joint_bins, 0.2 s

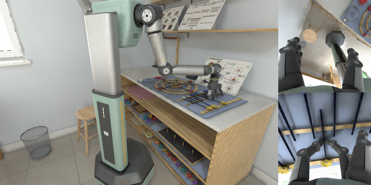R joints 8 9 57 82 -12 -88 -17, 366 -619 831, 9 -5 -99, 87 -47 10, 0, tips 0 -11 145, 23 91 138, 0 7 147, -23 92 137. L joints 161 52 -139 121 -84 39 -127, 411 330 1315, 0 0 -100, 0 -100 0, 126, tips 0 76 145, 23 -74 147, 0 -74 147, -23 -74 147. Torso joints 888. Base. Camera -792 -690 1308, 78 50 -38, 53 -85 -2

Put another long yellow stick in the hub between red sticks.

129 128 129 132 128 124 128 0 128 128 128 128 128 128 128 128 128 128 125 130 128 128 128 128 128 128 128 255 128 128 128 128 128 128 128 128 128 128 128 128 128 128 128 128
